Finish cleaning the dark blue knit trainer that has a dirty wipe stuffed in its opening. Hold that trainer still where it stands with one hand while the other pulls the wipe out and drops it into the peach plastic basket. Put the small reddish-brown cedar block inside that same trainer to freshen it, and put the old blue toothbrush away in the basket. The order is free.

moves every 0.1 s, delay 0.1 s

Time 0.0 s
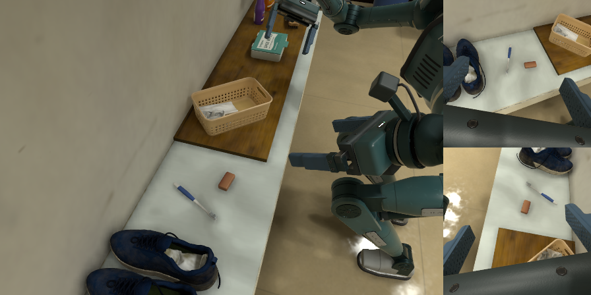C547 R545622459472562427408462503110e610635528 L537597343441559555572507569110e610625298

hold
R500503500 L500503500
R500510500e500509500 L500510500e500510500
R500518500e500518500 L500518500e500518500
R500524500e501523500 L500524500e501523500
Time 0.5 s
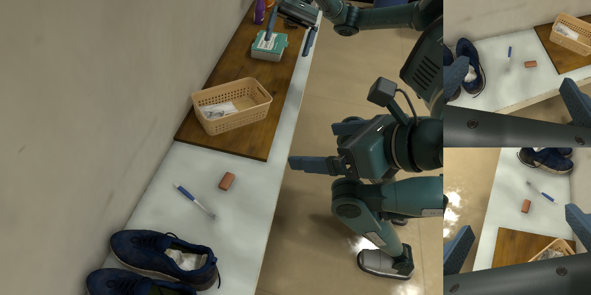C547 R545625459472562427408462503110e610637528 L537600343441559555572507569110e610627298

R500524500e502523500 L500524500e501524501
R500523500e501521500 L500522500e501522501
R500519500e500519500 L500519500e500519500
R500514500e498516500 L500514500e498515499
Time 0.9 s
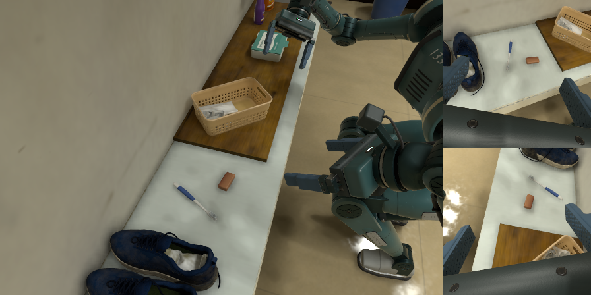C547 R545635459472562427408462503110e611647528 L537610343441559555572507569110e610637298

Re497510500 L500507500e497508499
R500501500
hold
hold
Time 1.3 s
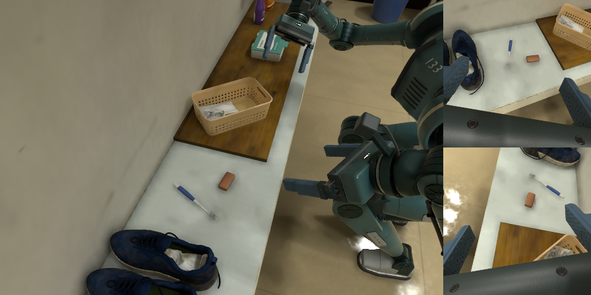C547 R545637459472562427407462503110e610651528 L537612343441559555572507569110e610641298

hold
L497505499500499500480
L493511498500498500500
L486521497501496501500
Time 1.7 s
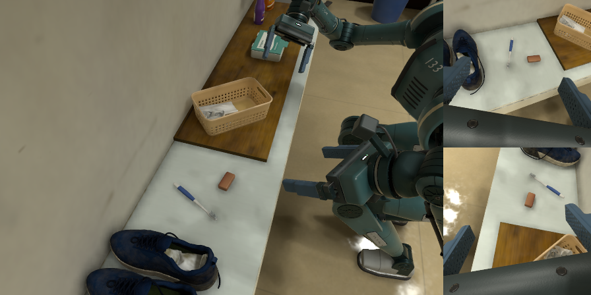C547 R545638459472562427408462503110e610651528 L536614343441559555571507570102e610641298

L480530495502494501500
L476538494502493501500
L473541493502492501500
L472542493502491501500
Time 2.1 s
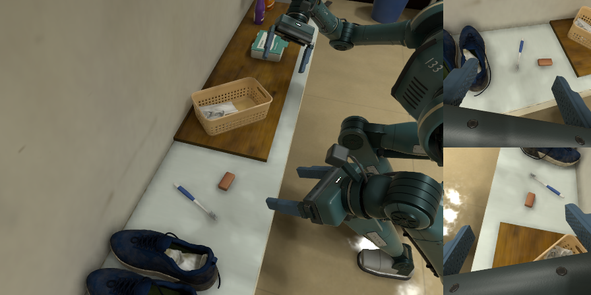C547 R545638459472562427408462503110e610651528 L527627341435557551565506576090e613648299

L472542493502491502500
L472543493503491502500e509511504
L472543492503492502500
L473542492503492502500
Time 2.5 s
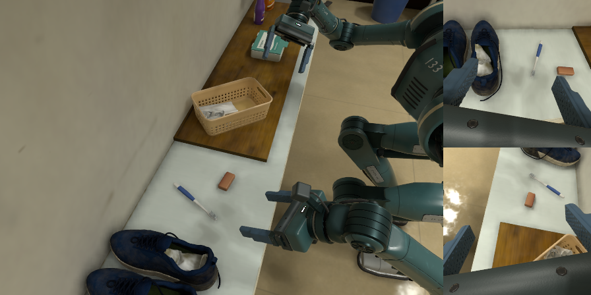C547 R545638459472562427408462503110e610651528 L515646338428554544555504584090e617654301

L473542493503491502500
L472542493503491502500
L472541492503492502500
L475538492502492502500
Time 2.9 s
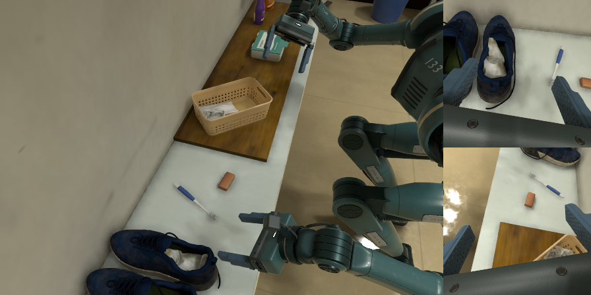C547 R545638459472562427408462503110e610651528 L503664336422550537544502590090e617657303

L478534493502493502500
L483524495502495502500
L490515497501497501500
L495506498500498501500
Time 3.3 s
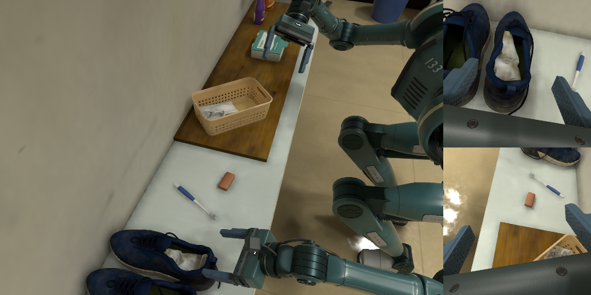C547 R545638459472562427408462503110e610651528 L495677334418548532537500593090e614661306

hold
L500500500
hold
L500501500
L498505500
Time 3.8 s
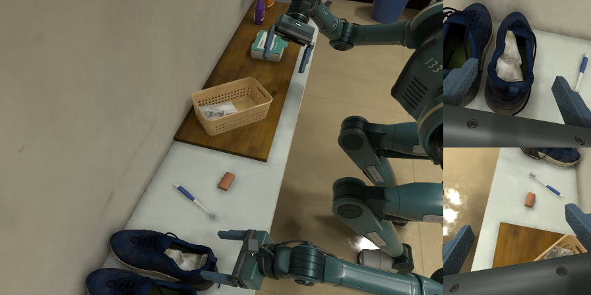C547 R545638459472562427408462503110e610651528 L494678333417547531535500593090e613662307

L495511501
L491518502
L487524502
L486525503
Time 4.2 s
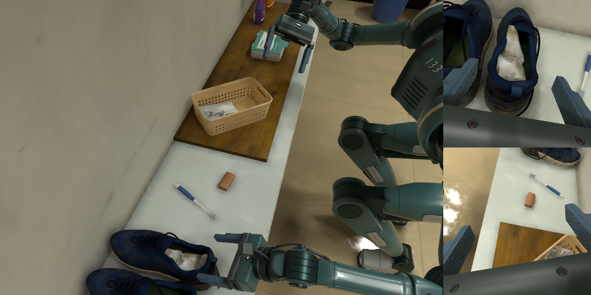C547 R545638459472562427408462503110e610651528 L491684334418547531536500593090e612663308

L487522504
L488521504
L488521504
L490517504
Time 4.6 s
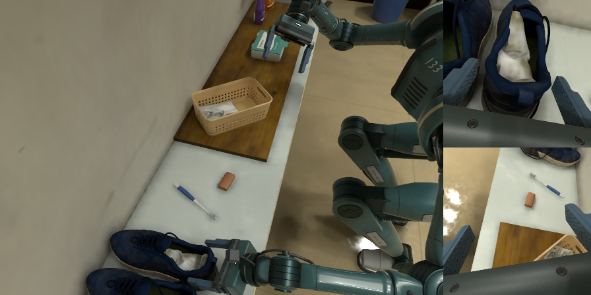C547 R545638459472562427408462503110e610651528 L486694336418547531536500593090e606667312

L493512503
L497507501
hold
hold
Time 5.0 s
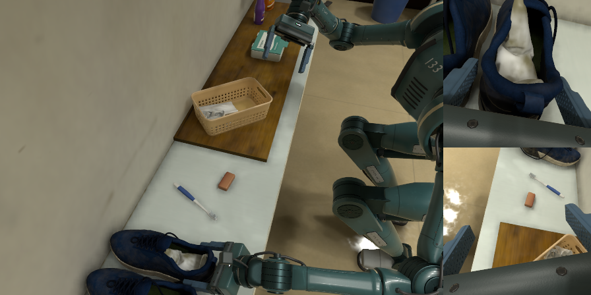C547 R545638459472562427408462503110e610651528 L483698337418547531536500593090e603669315

L500500500500500500460
L500499500500500500460
L500499500500500500460
L500500500500500500490
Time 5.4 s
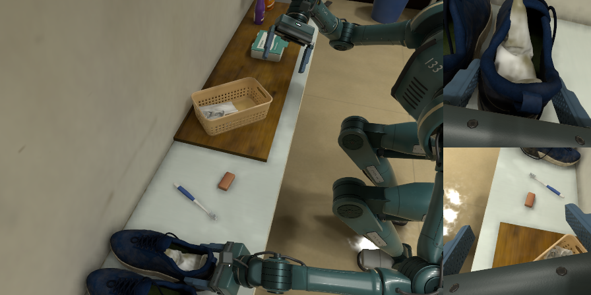C547 R545638459472562427407462503110e610651528 L483698337418547531536500593080e603669315

L500500500500500500490
L500500500500500500490
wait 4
L503495501
R500500499500500500460 L508489502
R500502497501502499460 L518483505501501500500
R499505492501504497460 L528481510501503501500
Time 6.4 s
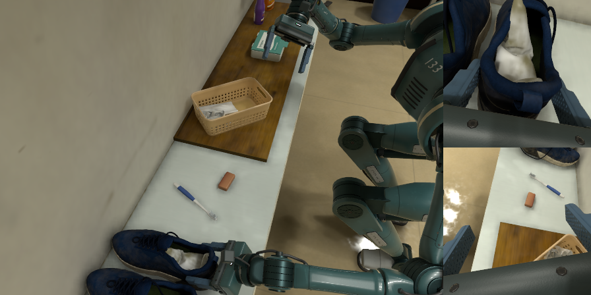C547 R545638459472562427407462503107e610651528 L485696337418548531536500593080e605668314

R498510485502507494460 L535485518501507501500
R497514479503511492460 L538490526501509501500
R497517474504514490460 L535495535501511501500
R497518471504515489466 L530497541500512501500
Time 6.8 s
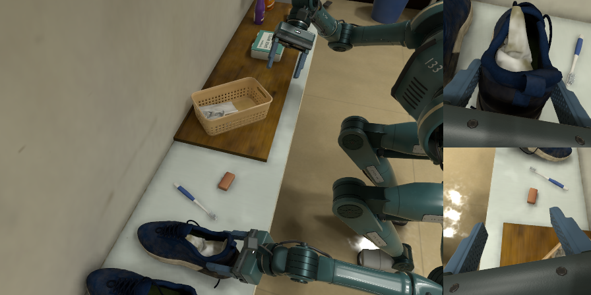C547 R544642453470567432405470512071e608651526 L499691344421548538543500590080e616665309

R496519471504516489500 L527498545500513501500
R496519471504516490500 L526499546501513501500
R496519471505516490500 L526499546501513500500
R497520470504516490500 L526499546501514500500
